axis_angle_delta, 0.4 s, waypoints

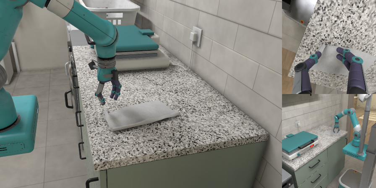R 434 -48 327, 3 3 -100, 82 57 4, 36, tips 0 -26 123, 10 25 124, -10 25 123. Camera 308 -814 747, 27 85 -46, 96 -28 4

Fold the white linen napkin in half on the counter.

position: 5.1 0.6 0.4; rotation: 0.12 -0.04 -0.99 26.4; gripper: 5.8; thumb: 0.0 -1.1 0.0; index: 0.0 1.1 0.0; middle: 0.0 1.1 0.0
